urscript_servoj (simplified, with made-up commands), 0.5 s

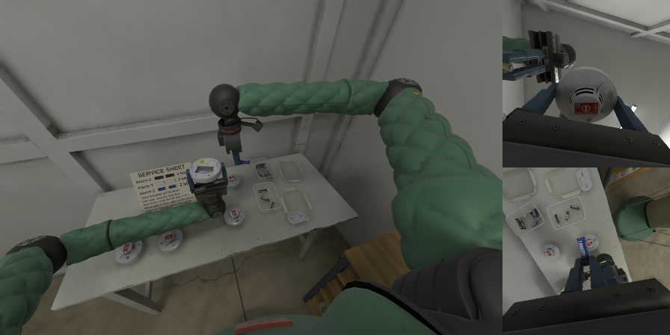R joints 94 43 -89 126 94 -97 3, 598 -113 372, -2 -10 -100, -98 17 0, 13. L joints 55 30 -92 110 -126 -98 97, 568 -2 379, 0 0 100, 0 100 0, 99. Torso joints 752. Base. Head -17 42. Camera 144 -26 757, 70 -22 -68, -29 -96 0
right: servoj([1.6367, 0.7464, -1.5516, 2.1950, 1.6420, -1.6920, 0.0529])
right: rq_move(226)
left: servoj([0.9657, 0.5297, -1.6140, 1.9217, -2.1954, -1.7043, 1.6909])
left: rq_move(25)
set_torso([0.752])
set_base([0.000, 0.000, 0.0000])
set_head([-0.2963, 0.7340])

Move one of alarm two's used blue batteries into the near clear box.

right: servoj([1.5142, 0.8864, -1.6694, 2.1835, 1.4175, -1.6314, -0.1865])
right: rq_move(255)
left: servoj([0.9619, 0.5296, -1.6113, 1.9190, -2.1971, -1.7048, 1.6942])
left: rq_move(48)
set_torso([0.754])
set_base([0.000, 0.000, -0.0003])
set_head([-0.2942, 0.7335])
